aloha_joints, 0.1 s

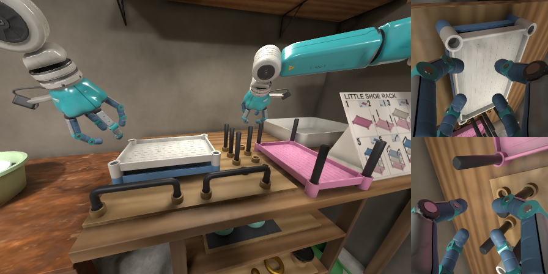R joints 69 67 -67 98 -131 77 125, 599 -397 173, 54 -32 -77, -15 87 -47, 42, tips 0 -27 123, 28 0 123, 0 28 123, -28 0 123. L joints 90 44 -82 98 -107 59 115, 553 71 180, 42 -26 -87, 76 62 18, 50, tips 0 32 123, 32 0 123, 0 -32 123, -32 0 123. Torso joints 407. Base. Head -21 20. Camera 164 -33 280, 88 -34 -34, -36 -93 0
[1.568, 0.773, -1.431, 1.705, -1.871, 1.025, 2.012, 0.40, 0.000, 0.032, 0.123, 0.032, 0.000, 0.123, 0.000, -0.032, 0.123, -0.032, 0.000, 0.123, 1.209, 1.167, -1.176, 1.704, -2.284, 1.338, 2.179, 0.33, 0.000, -0.027, 0.123, 0.028, 0.000, 0.123, 0.000, 0.028, 0.123, -0.028, 0.000, 0.123, 0.407, 0.000, 0.000, 0.000, -0.367, 0.343]

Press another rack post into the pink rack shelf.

[1.568, 0.774, -1.431, 1.706, -1.871, 1.025, 2.013, 0.40, 0.000, 0.032, 0.123, 0.032, 0.000, 0.122, 0.000, -0.032, 0.123, -0.032, 0.000, 0.123, 1.200, 1.156, -1.180, 1.742, -2.339, 1.366, 2.257, 0.33, 0.000, -0.027, 0.123, 0.028, 0.000, 0.123, 0.000, 0.028, 0.123, -0.027, 0.000, 0.123, 0.407, 0.000, 0.000, 0.000, -0.365, 0.343]
